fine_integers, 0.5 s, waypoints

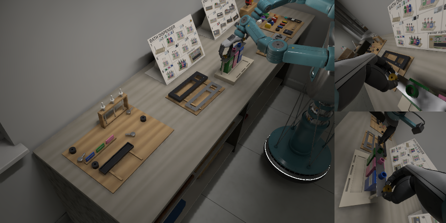R 592 -112 170, 0 -1 -100, 75 66 0, 18, tips 15 31 124, 24 63 125, 6 65 125. L 645 131 171, 0 2 -100, -62 -79 -2, 18, tips 14 -31 124, 24 -64 125, 6 -64 125. Base. Camera 378 1563 1139, 29 -64 -72, -91 -42 1
59179,-11231,17021,12917,28627,-93,1802,1515,3086,12373,2380,6315,12502,631,6462,12496,64504,13059,17129,-29524,10171,78,1822,1435,-3087,12411,2356,-6407,12492,580,-6412,12491,0,0,0

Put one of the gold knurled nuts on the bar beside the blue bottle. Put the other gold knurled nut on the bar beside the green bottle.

59182,-11257,17042,12917,28625,-94,326,1642,4598,11942,2264,5600,12299,599,5588,12177,64523,13045,16248,-29468,10150,-20,348,1521,-4546,11989,2227,-5668,12287,643,-5685,12228,7,17,1
